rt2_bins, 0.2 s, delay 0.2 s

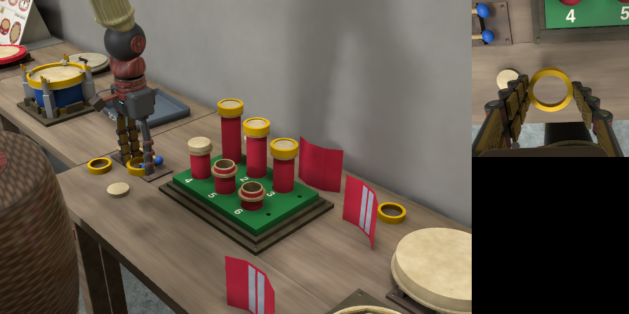R 409 123 121, 0 0 -100, 14 -99 0, 60. Base. Camera 12 -890 732, 47 73 -50, 83 -55 -2

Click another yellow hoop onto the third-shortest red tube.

0 162 124 143 128 128 128 155 128 128 128
